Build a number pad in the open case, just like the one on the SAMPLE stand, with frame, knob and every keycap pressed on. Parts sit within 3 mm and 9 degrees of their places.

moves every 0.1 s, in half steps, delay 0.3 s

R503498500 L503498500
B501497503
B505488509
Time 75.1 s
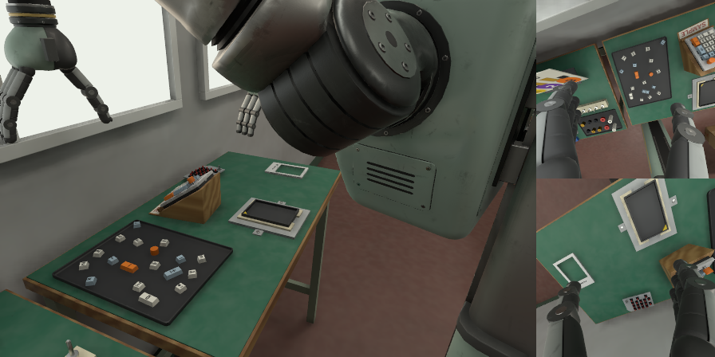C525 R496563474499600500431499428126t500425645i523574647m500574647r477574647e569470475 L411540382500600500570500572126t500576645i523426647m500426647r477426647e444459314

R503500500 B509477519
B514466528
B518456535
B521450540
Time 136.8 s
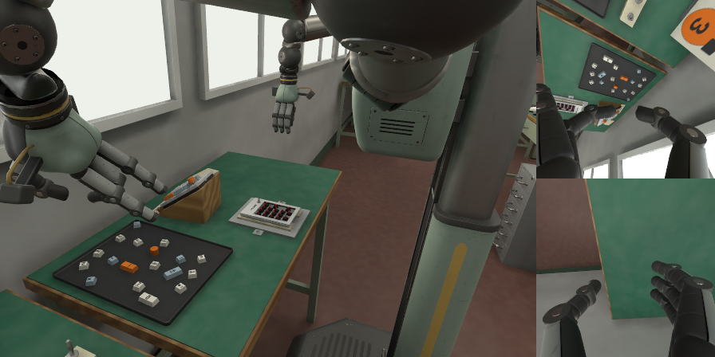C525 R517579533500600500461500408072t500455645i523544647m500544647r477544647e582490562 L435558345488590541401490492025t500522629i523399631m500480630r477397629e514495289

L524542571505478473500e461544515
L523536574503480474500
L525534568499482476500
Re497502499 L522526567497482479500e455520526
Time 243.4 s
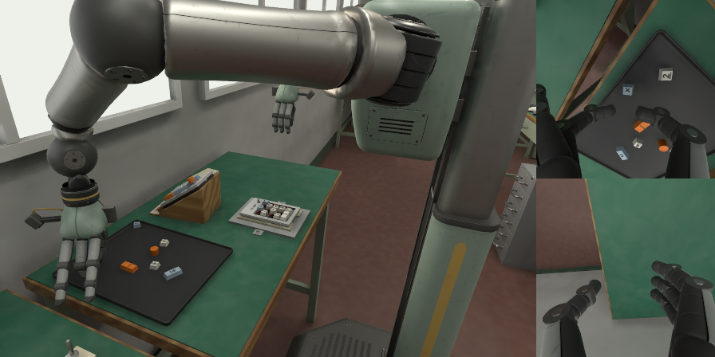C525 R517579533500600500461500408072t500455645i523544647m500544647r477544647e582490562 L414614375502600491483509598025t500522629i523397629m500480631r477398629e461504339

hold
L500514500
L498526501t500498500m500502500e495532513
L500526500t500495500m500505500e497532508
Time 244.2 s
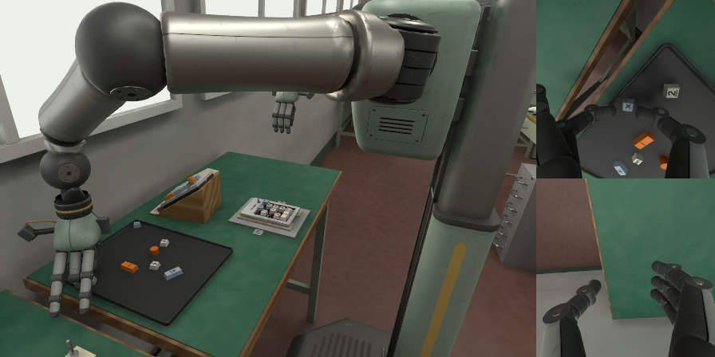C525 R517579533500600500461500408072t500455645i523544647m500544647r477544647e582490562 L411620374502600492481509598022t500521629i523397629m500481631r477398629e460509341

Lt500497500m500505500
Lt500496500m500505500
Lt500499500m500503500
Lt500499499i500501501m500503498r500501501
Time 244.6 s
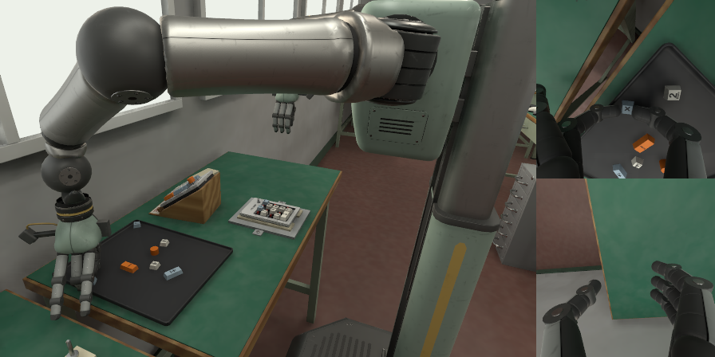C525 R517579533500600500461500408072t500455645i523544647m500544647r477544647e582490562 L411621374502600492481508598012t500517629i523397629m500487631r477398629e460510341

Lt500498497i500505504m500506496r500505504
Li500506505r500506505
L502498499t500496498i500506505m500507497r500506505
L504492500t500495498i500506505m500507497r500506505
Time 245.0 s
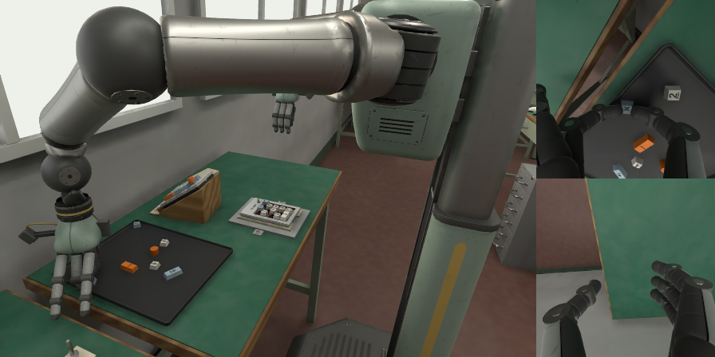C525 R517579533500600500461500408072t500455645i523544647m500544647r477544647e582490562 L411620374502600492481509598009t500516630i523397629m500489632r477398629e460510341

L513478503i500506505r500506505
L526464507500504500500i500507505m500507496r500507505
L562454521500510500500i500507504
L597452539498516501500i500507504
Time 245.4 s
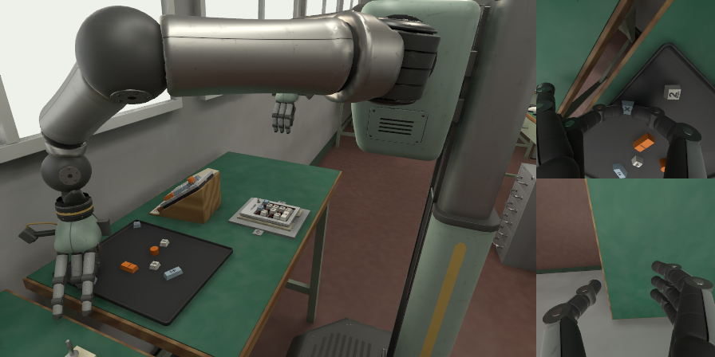C525 R517579533500600500461500408072t500455645i523544647m500544647r477544647e582490562 L412620374502600492481509598009t500516629i523405635m500490631r477405636e460510341

L612460552498518501500t500495497i500507504r500503502
L616470559500518500500i500507504r500504502
L611480563501518497500i500507504
L610484569499520498500e485488538
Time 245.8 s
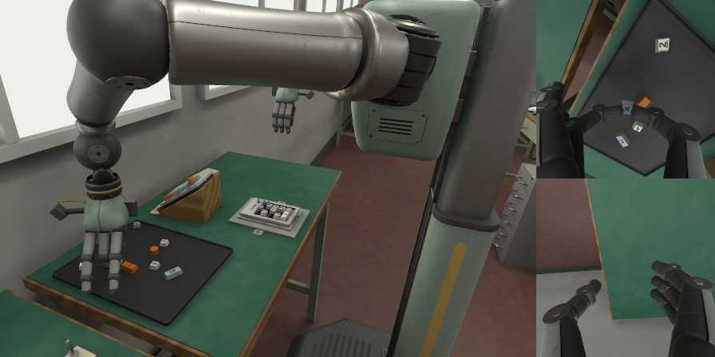C525 R517579533500600500461500408072t500455645i523544647m500544647r477544647e582490562 L427610380500600491490509599009t500516630i523413640m500490631r477411640e463505334

L606488575499520498500r500504502e479488553
L606490580499518498500e475492572
L602494581500518500500r500504502e475480590
L598496586502520499500e479476613
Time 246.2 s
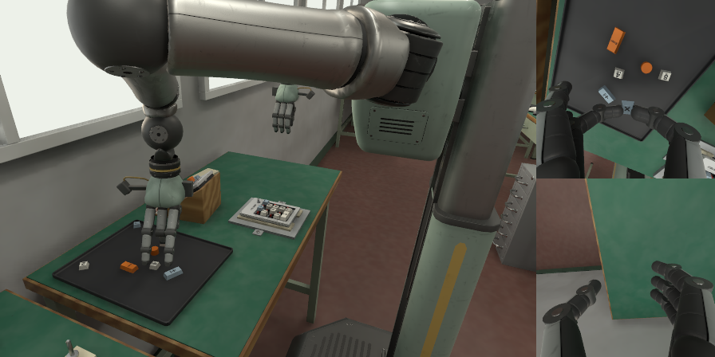C525 R517579533500600500461500408072t500455645i523544647m500544647r477544647e582490562 L451606395499600491504509600009t500516630i523420645m500490631r477415642e463502336

L596500591501520497500r500503501e484488626
L591502596499518498500
L586504598500518500500r500503501
L580508599502518499500e520492640
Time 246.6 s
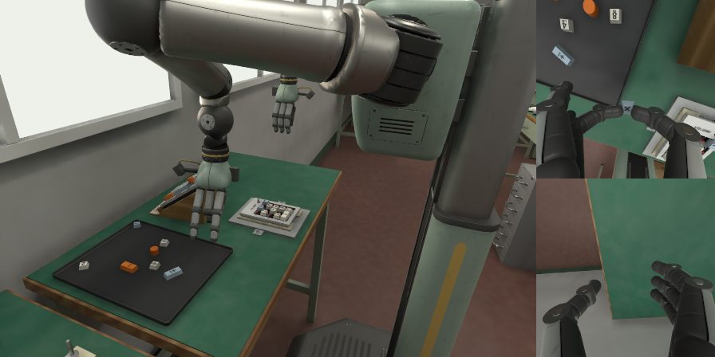C525 R517579533500600500461500408072t500455645i523544647m500544647r477544647e582490562 L473605413498600491518509598009t500516630i523421645m500490631r477419644e458498355

L570512593502516499500e527488627
L558512583502516499500e530504608
L540514558502512499500
L524518535502508499500
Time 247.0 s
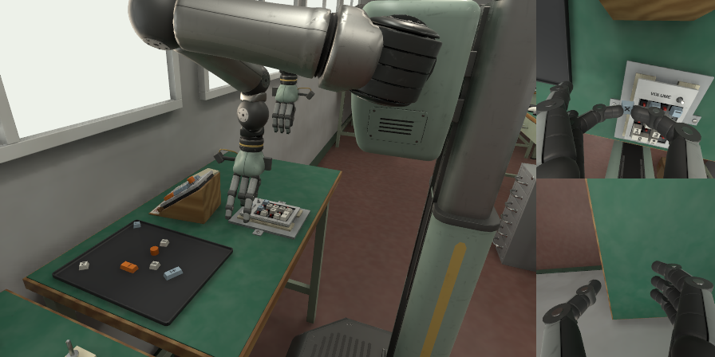C525 R517579534500600500461500408072t500455645i523544647m500544647r477544647e582491562 L491607435497600491531510594009t500516630i523421645m500490631r477422645e458498385

L509510513
hold
hold
hold
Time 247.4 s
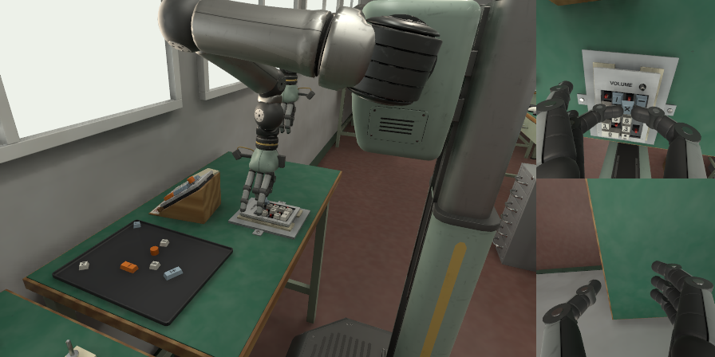C525 R517579534500600500461500408072t500455645i523544647m500544647r477544647e582490562 L499610447497600492539509592009t500516630i523421645m500490631r477422645e463500403

L502506499
L502512499
L503514496
L501514497t500496498m500505497
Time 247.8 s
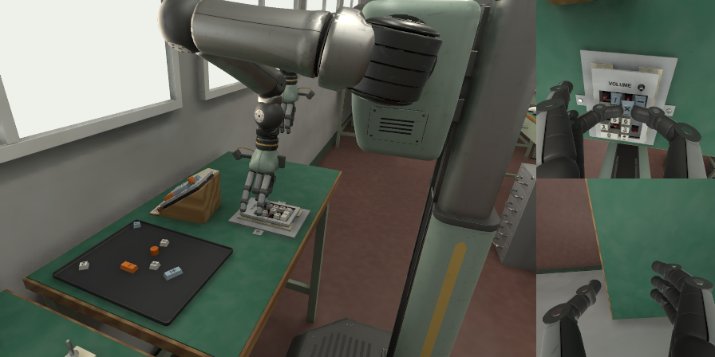C525 R517579534500600500461500408072t500455645i523544647m500544647r477544647e582490562 L499610447497600492539509592009t500516630i523421645m500490631r477422645e463500403

L501510497t500499499m500502499
L501504497t500501500m500499500
hold
Lt500502500m500498500
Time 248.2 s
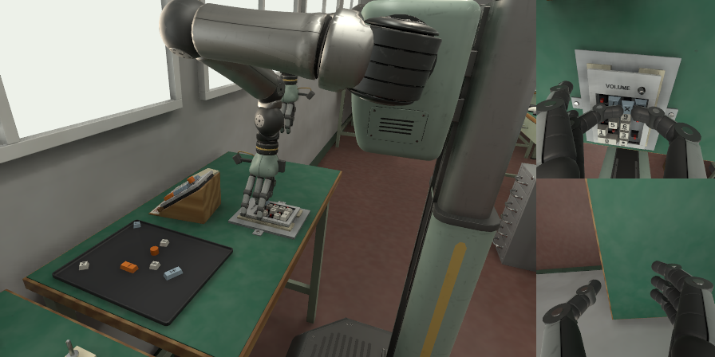C525 R517579534500600500461500408072t500455645i523544647m500544647r477544647e582490562 L499613447497600492539509592009t500516630i523421645m500490631r477422645e463502404

Lm500498500
Lt500505500m500496500
L501494497t500505501m500497500
L501490497t500498500i500477484m500503499r500475484
L499488498504500498500t500493500m500506500
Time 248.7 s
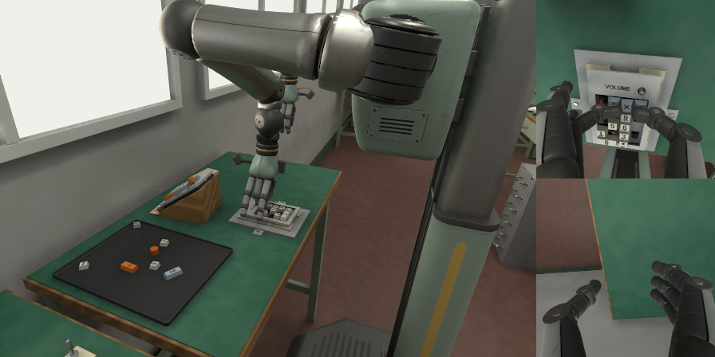C525 R517579534500600500461500408072t500455645i523544647m500544647r477544647e582490562 L499614447497600492539509592011t500517629i523421645m500488631r477422645e463503404

L500488496505500497500i500480486
L500492496506500499500t500494500m500505500
L501496497t500496500m500505500
L502498499500500500500t500496500
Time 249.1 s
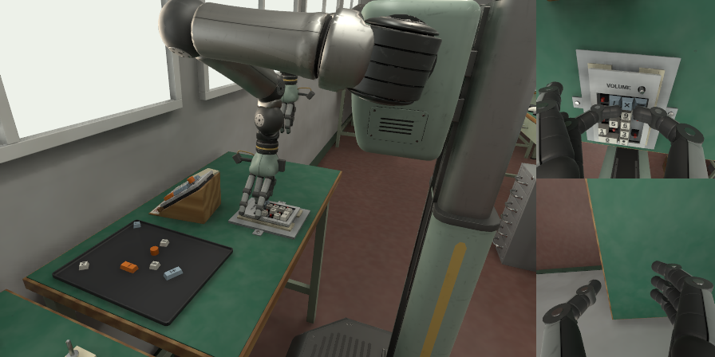C525 R517579534500600500461500408072t500455645i523544647m500544647r477544647e582490562 L499612447497600493539508592011t500517629i523406636m500489631r477405635e463502403

Lt500496500m500503500
Lt500495500
Lt500495499
Lt500498498i500501501m500504497r500502501
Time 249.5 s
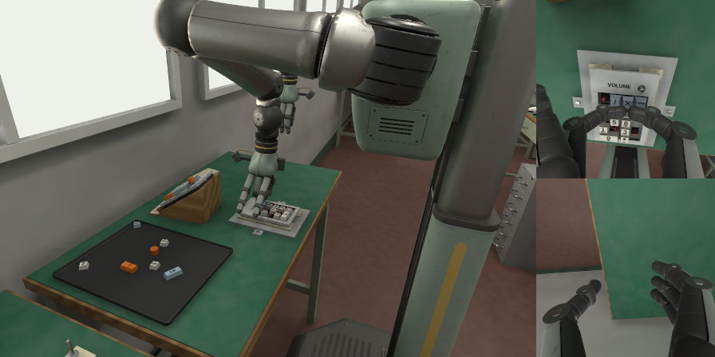C525 R517579533500600500461500408072t500455645i523544647m500544647r477544647e582490562 L499611447498600495539505592000t500511629i523397629m500494631r477398629e462501401

L500500496i500504503m500505497r500504504
Lt500499498i500505504r500506505
Li500505504r500506505
Li500506505r500505504
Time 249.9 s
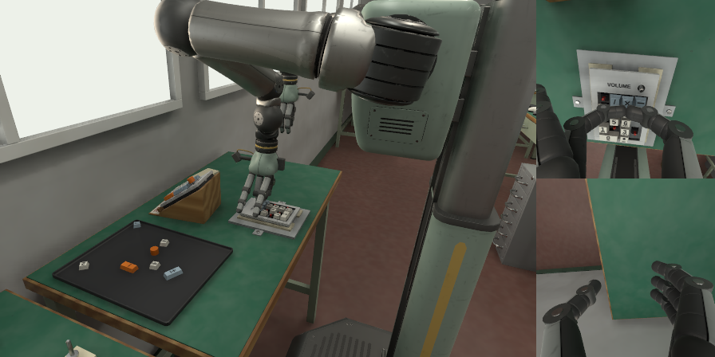C525 R517579534500600500461500408072t500455645i523544647m500544647r477544647e582490562 L499611447498600495539505592000t500508630i523397629m500494632r477398630e462501401

Li500506505r500504503
Lr500504502
L501502497i500502501m500503498r500503502
L499508498t500499499i500500499r500502502
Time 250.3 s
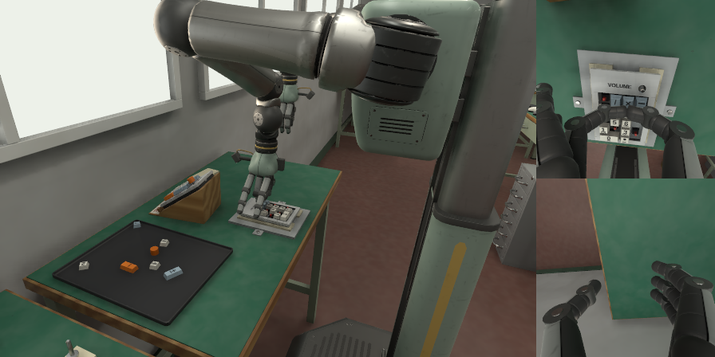C525 R517579534500600500461500408072t500455645i523544647m500544647r477544647e582490562 L499611447498600495539505592000t500509629i523403634m500495631r477404635e462501401

L499512498i500500499r500501501
L501514497i500502501
L503514496r500498499
L503518496r500500499
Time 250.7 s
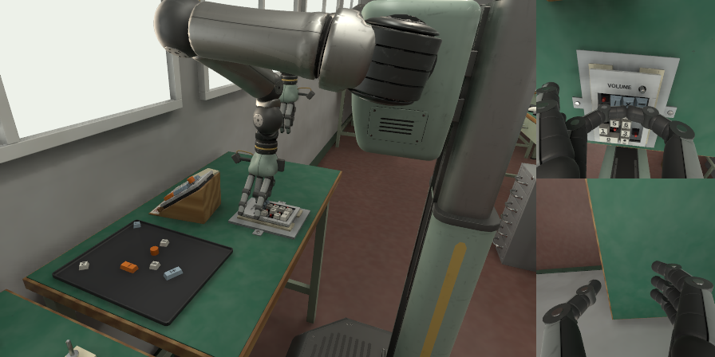C525 R517579534500600500461500408072t500455645i523544647m500544647r477544647e582490562 L498612447498600495539505592000t500509629i523408637m500495631r477408637e462502401

L502520495t500497499i500502501m500505497r500501500
L502516495i500505503m500506498r500504502
Li500506504r500507504
Li500506503m500507499r500507504
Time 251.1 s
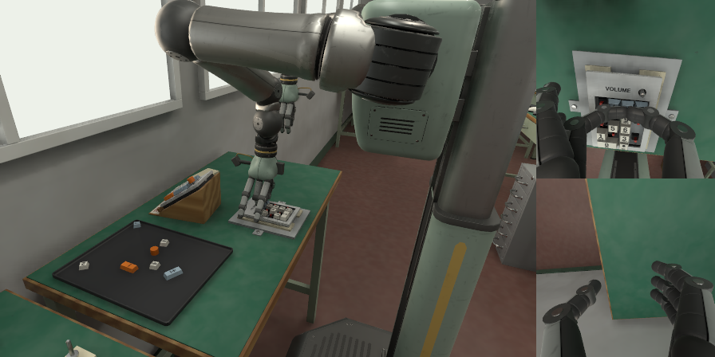C525 R517579534500600500461500408072t500455645i523544647m500544647r477544647e582490562 L498615447498600495539505592000t500509627i523409638m500495629r477407637e462504401

Li500506503r500507504
Li500507503r500506503
Lr500506503
hold
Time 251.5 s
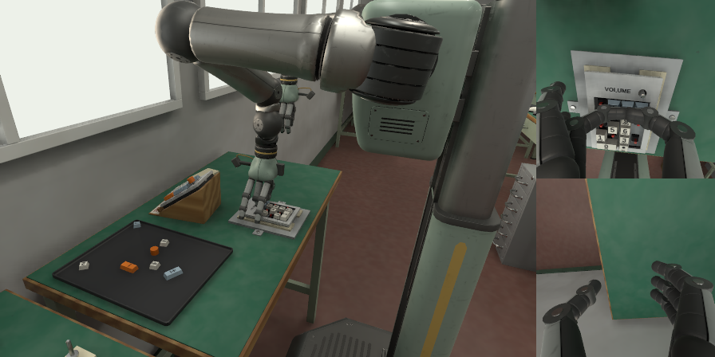C525 R517579534500600500461500408072t500455645i523544647m500544647r477544647e582490562 L498615447498600495539505592000t500508625i523415641m500495628r477414641e462504401

L495500489t500499502i500499500m500504500r500499500
L486478480t500506503i500488494m500495502r500489494
L461462457500498500500t500512503i500480488m500487501r500482489
L437454431500494500500t500513503i500481488m500485501r500483489
